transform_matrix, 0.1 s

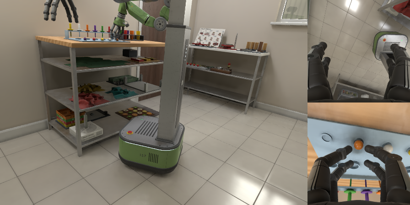R 421 -187 902, 33 -8 -94, 24 97 0, 24, tips 18 -20 146, 18 20 147, -18 19 146, -18 -20 146. L 333 505 987, 0 0 -100, 0 -100 0, 126, tips 18 74 147, 18 -74 147, -18 -74 147, -18 74 147. Base. Camera -342 1299 962, 25 -91 -34, -95 -29 7
right matrix: -0.912 0.240 0.332 0.421 0.225 0.971 -0.083 -0.187 -0.342 -0.001 -0.940 0.902; gripper: 0.024; thumb: 0.018 -0.020 0.146; index: 0.018 0.020 0.147; middle: -0.018 0.019 0.146; ring: -0.018 -0.020 0.146
left matrix: 1.000 0.000 -0.002 0.333 0.000 -1.000 -0.002 0.505 -0.002 0.002 -1.000 0.987; gripper: 0.126; thumb: 0.018 0.074 0.147; index: 0.018 -0.074 0.147; middle: -0.018 -0.074 0.147; ring: -0.018 0.074 0.147
base: 0.000 0.000 0.000

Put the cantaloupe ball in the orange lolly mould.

right matrix: -0.912 0.240 0.332 0.421 0.225 0.971 -0.083 -0.187 -0.342 -0.001 -0.940 0.893; gripper: 0.017; thumb: 0.018 -0.016 0.146; index: 0.018 0.015 0.147; middle: -0.018 0.015 0.146; ring: -0.018 -0.015 0.146
left matrix: 1.000 0.000 -0.001 0.333 0.000 -1.000 -0.001 0.505 -0.001 0.001 -1.000 0.987
